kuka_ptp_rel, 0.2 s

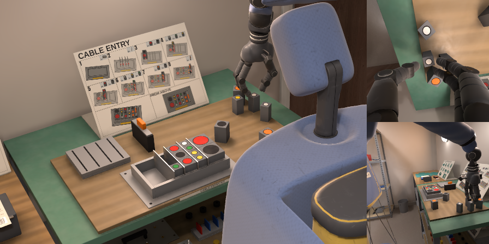R joints 121 40 -128 91 -67 22 56, 859 -345 978, 6 6 -100, 13 99 7, 37, tips 0 -31 177, 15 29 179, -15 29 178. Torso joints 618. Camera -682 598 1972, 78 -34 -53, -44 -90 -7

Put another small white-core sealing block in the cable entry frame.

PTP_REL {A1 -0.84, A2 0.18, A3 0.10, A4 0.12, A5 0.46, A6 -0.72, A7 0.11}
GRIP(37.2)
